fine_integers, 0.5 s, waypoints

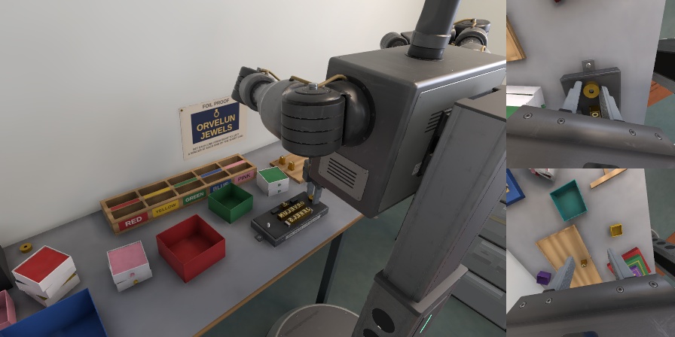R 396 -448 192, 0 0 -100, -100 8 0, 60. L 281 -34 47, 0 0 -100, -96 28 0, 34. Base. Camera -267 629 703, 67 -49 -55, -57 -82 4
39635,-44798,19246,-21288,23074,-40,6038,28058,-3409,4730,-18787,25159,-78,3370,0,0,0

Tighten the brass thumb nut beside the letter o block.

39595,-44781,19235,-21292,23078,-40,6038,28025,-3364,4692,-25753,17999,-47,2170,11,0,-2
